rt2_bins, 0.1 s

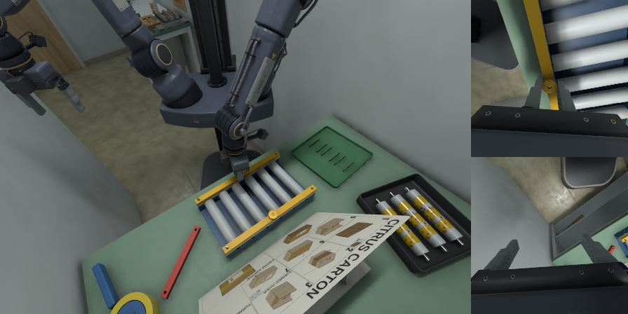R 342 -392 1129, 0 0 -100, 0 100 0, 110. L 412 88 878, 0 0 -100, 96 29 0, 25. Base. Camera 810 136 1454, -63 -8 -78, -1 100 -9

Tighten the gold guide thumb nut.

0 128 128 128 128 128 128 0 128 128 128 127 128 88 254 128 128 128
